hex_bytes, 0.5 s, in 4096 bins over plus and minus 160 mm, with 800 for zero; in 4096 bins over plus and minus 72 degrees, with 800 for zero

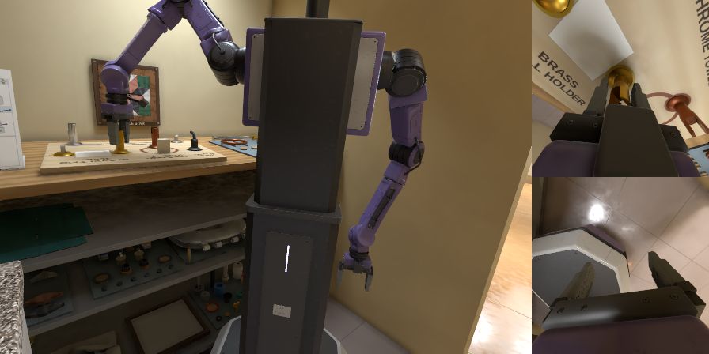R 383 660 920, 0 100 0, 98 0 -18, 94. L -491 167 948, -2 100 0, 18 0 98, 42. Base. Camera 1082, 2 27 96, 100 -7 0

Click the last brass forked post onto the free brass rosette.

8008008008008008000007B78EB3DE7EC7F98558CD800800800
